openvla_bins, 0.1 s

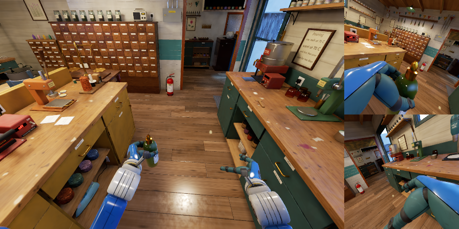R 261 207 576, -42 0 91, 87 -28 40, 96, tips 15 -12 123, 21 106 124, 4 106 125. L -100 150 598, 56 3 83, 76 38 -53, 52, tips 15 -10 124, 21 -76 125, 4 -77 125. Base. Head 6 36. Camera 1473, 0 -81 -58

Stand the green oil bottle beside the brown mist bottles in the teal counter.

128 128 128 128 128 128 255 128 128 128 128 128 128 128 128 128 128 128 128 128 128 128 98 128 128 128 128 128 128 128 128 128 131 128 128 128 128
